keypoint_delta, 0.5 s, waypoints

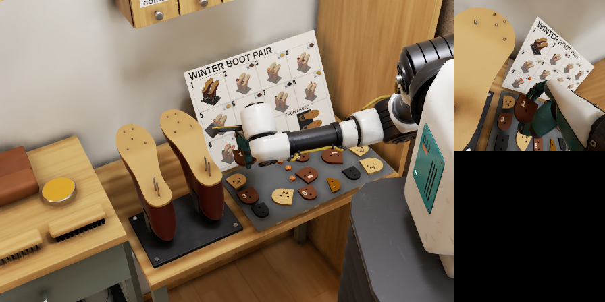R 4 1012 1077, 0 100 0, -14 0 99, 55, tips 15 12 124, 24 82 126, 6 82 125, -10 42 59, -22 41 53. Base. Camera 1912, -3 68 73, 100 4 0

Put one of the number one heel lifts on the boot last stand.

R434398427514499519484499479t500506500i500497500m500498500r501500501l500500500 B500500500
